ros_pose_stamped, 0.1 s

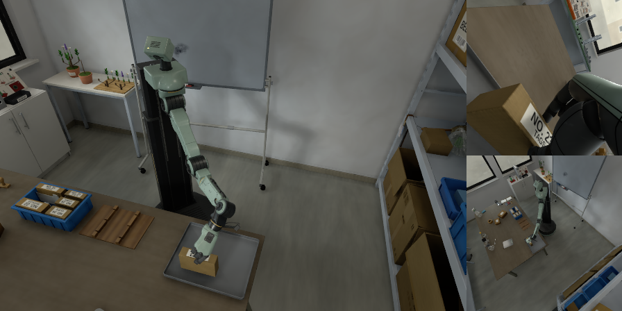R 792 -213 142, -35 -31 -88, 67 -74 0, 28, tips 20 24 149, 20 87 150, 8 54 76, -13 52 67. Base. Camera 1523 -495 1334, -67 42 -62, 52 85 2
pose: {position: {x: 0.7919, y: -0.2128, z: 0.1420}, orientation: {x: 0.905, y: 0.350, z: -0.224, w: 0.085}}
gripper: {position: 0.0275}
thumb: {thumb_x: 0.0196, thumb_y: 0.0238, thumb_z: 0.1485}
index: {index_x: 0.0198, index_y: 0.0868, index_z: 0.1497}
middle: {middle_x: 0.0083, middle_y: 0.0541, middle_z: 0.0756}
ring: {ring_x: -0.0134, ring_y: 0.0518, ring_z: 0.0671}
base: {forward: 0.0000, left: 0.0000, turn_left: 0.000}

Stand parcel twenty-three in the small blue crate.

pose: {position: {x: 0.7749, y: -0.2239, z: 0.1719}, orientation: {x: 0.906, y: 0.349, z: -0.224, w: 0.085}}
gripper: {position: 0.0121}
thumb: {thumb_x: 0.0204, thumb_y: 0.0385, thumb_z: 0.1454}
index: {index_x: 0.0216, index_y: 0.0724, index_z: 0.1469}
middle: {middle_x: 0.0083, middle_y: 0.0541, middle_z: 0.0755}
ring: {ring_x: -0.0133, ring_y: 0.0518, ring_z: 0.0671}
base: {forward: 0.0002, left: 0.0000, turn_left: 0.000}
